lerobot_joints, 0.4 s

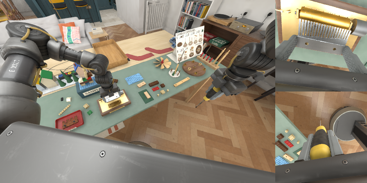R joints 130 42 -125 127 -68 19 -117, 431 -300 296, 0 0 -100, -96 -29 0, 29. L joints 98 35 -123 119 -62 -7 28, 436 253 103, 0 0 -100, 61 -79 0, 99. Torso joints 786. Base. Head 10 54. Camera 122 12 671, 57 10 -81, 17 -98 0
{"right_j1.pos": 130.3, "right_j2.pos": 42.3, "right_j3.pos": -125.1, "right_j4.pos": 126.8, "right_j5.pos": -67.9, "right_j6.pos": 19.4, "right_j7.pos": -117.5, "right_grip.pos": 26, "left_j1.pos": 98.2, "left_j2.pos": 34.9, "left_j3.pos": -122.9, "left_j4.pos": 119.0, "left_j5.pos": -61.6, "left_j6.pos": -7.1, "left_j7.pos": 27.9, "left_grip.pos": 90, "t1.pos": 785.6, "forward.pos": 0.0, "left.pos": 0.0, "turn_left.pos": 0.0, "pan.pos": 10.0, "tilt.pos": 54.4}

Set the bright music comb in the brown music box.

{"right_j1.pos": 130.4, "right_j2.pos": 42.4, "right_j3.pos": -125.1, "right_j4.pos": 126.9, "right_j5.pos": -67.9, "right_j6.pos": 19.4, "right_j7.pos": -117.5, "right_grip.pos": 0, "left_j1.pos": 94.7, "left_j2.pos": 33.5, "left_j3.pos": -123.2, "left_j4.pos": 119.4, "left_j5.pos": -60.7, "left_j6.pos": -10.8, "left_j7.pos": 29.4, "left_grip.pos": 81, "t1.pos": 785.7, "forward.pos": 0.0, "left.pos": 0.0, "turn_left.pos": 0.0, "pan.pos": 9.8, "tilt.pos": 54.4}
